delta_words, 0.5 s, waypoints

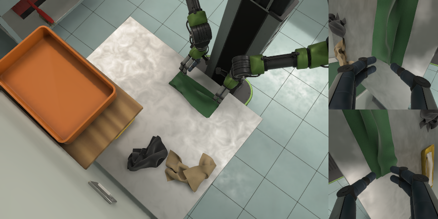R 103 1256 568, -40 81 -42, -66 -57 -48, 30, tips 0 -25 146, 12 23 147, -12 23 147. L 245 1256 430, -39 81 -43, 48 58 66, 30, tips 0 25 145, 12 -23 147, -12 -23 146. Base. Camera 2141, 0 96 28, 100 0 0

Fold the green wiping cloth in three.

R left 2 up 15 cw 3 tipright 5 close 1t500500500i500501501m500500500 L up 15 near 2 tipaway 4 ccw 3 tipright 1t500500500m500500500 B500500500
